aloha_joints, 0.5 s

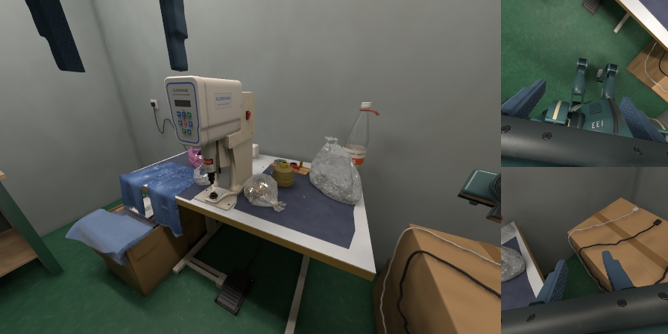R joints 144 80 -125 131 -128 103 90, 415 -453 1002, 52 -65 -56, -78 -62 0, 52. L joints 167 24 -122 76 -26 115 -134, 315 156 1237, 0 0 -100, 0 -100 0, 110. Torso joints 245. Base. Head 4 25. Camera 120 7 1207, 91 7 -42, 8 -100 0
[2.914, 0.418, -2.135, 1.321, -0.460, 2.010, -2.340, 1.00, 2.509, 1.390, -2.185, 2.280, -2.238, 1.805, 1.565, 0.47, 0.245, 0.000, 0.000, 0.000, 0.076, 0.431]

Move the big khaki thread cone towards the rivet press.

[2.913, 0.418, -2.135, 1.320, -0.460, 2.010, -2.341, 1.00, 2.509, 1.389, -2.185, 2.280, -2.237, 1.806, 1.565, 0.47, 0.245, 0.076, -0.004, 0.213, 0.076, 0.431]
